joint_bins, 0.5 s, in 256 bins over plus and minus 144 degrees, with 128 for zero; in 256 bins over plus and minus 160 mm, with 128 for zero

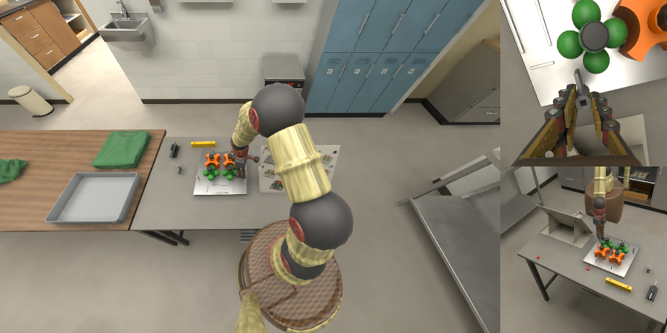R joints -2 12 40 98 -1 30 -55, 523 19 900, 0 -1 -100, 85 -53 0, 19. Torso joints 260. Base. Camera 42 166 1739, 51 -20 -84, -37 -93 0

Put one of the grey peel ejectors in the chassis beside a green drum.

128 130 129 127 128 126 128 20 128 128 128 128
